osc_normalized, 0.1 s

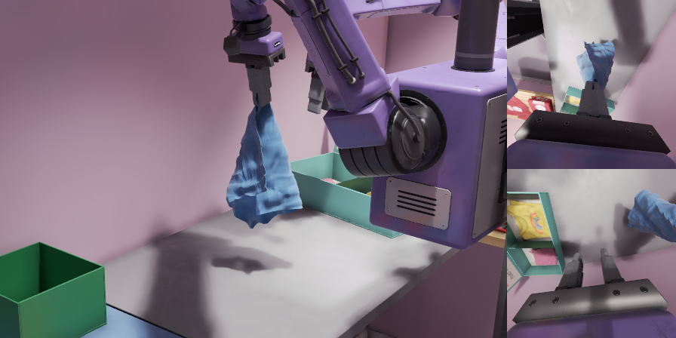R 431 -129 314, 14 2 -99, -3 100 2, 35. L 415 89 364, 1 -24 -97, 100 7 -1, 2. Base. Camera -424 1126 625, 61 -74 -29, -77 -64 2

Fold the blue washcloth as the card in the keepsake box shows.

[-0.004, 0.001, -0.022, 0.009, -0.024, 0.100, 0.27, -0.002, 0.002, 0.013, 0.027, 0.002, 0.007, 1.00, 0.000, 0.000, 0.000]
